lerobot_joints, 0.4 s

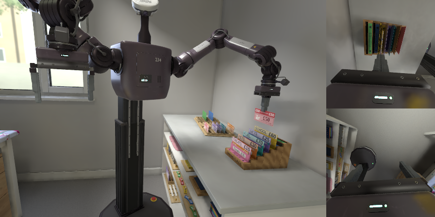R joints 18 135 -9 130 -68 40 127, 319 -383 1134, 0 0 -100, 0 -100 0, 110. L joints -28 135 2 90 -55 39 88, 473 487 1058, 0 0 -100, -46 -89 0, 0. Torso joints 762. Base. Camera 821 -428 1198, -79 59 -19, 59 81 4
{"right_j1.pos": 17.6, "right_j2.pos": 135.2, "right_j3.pos": -8.7, "right_j4.pos": 130.1, "right_j5.pos": -68.1, "right_j6.pos": 40.1, "right_j7.pos": 127.3, "right_grip.pos": 100, "left_j1.pos": -28.1, "left_j2.pos": 135.2, "left_j3.pos": 1.9, "left_j4.pos": 89.9, "left_j5.pos": -54.9, "left_j6.pos": 38.6, "left_j7.pos": 87.5, "left_grip.pos": 0, "t1.pos": 762.2, "forward.pos": 0.0, "left.pos": 0.0, "turn_left.pos": 0.0}

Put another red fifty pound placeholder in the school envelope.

{"right_j1.pos": 17.8, "right_j2.pos": 135.3, "right_j3.pos": -8.8, "right_j4.pos": 130.1, "right_j5.pos": -68.1, "right_j6.pos": 40.2, "right_j7.pos": 127.2, "right_grip.pos": 100, "left_j1.pos": -32.8, "left_j2.pos": 134.2, "left_j3.pos": 5.6, "left_j4.pos": 88.6, "left_j5.pos": -54.1, "left_j6.pos": 36.4, "left_j7.pos": 88.9, "left_grip.pos": 0, "t1.pos": 761.6, "forward.pos": 0.0, "left.pos": 0.0, "turn_left.pos": 0.0}
